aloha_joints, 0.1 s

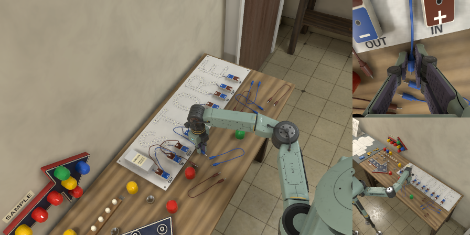R joints 66 103 -92 84 -75 92 32, 739 -222 821, -6 2 -100, -23 -97 0, 11. Torso joints 568. Base. Camera 296 473 2102, 40 -49 -78, -83 -54 -8
[1.150, 1.793, -1.608, 1.474, -1.308, 1.611, 0.550, 0.09, 0.568, 0.000, 0.000, 0.000]

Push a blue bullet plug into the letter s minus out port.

[1.154, 1.824, -1.581, 1.471, -1.290, 1.633, 0.542, 0.08, 0.568, 0.000, 0.000, 0.000]
